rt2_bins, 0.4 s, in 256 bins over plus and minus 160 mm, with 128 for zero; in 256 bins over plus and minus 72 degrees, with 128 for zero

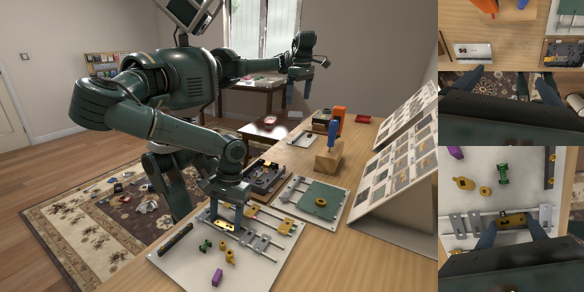R 416 -282 14, 2 -18 -98, -99 -14 1, 61. L 401 237 246, -1 0 -100, -22 -98 0, 110. Base. Camera 699 -649 454, -57 71 -42, 79 61 -3

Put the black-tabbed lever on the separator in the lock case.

0 128 128 134 128 128 128 138 128 128 128 128 128 128 0 128 128 128
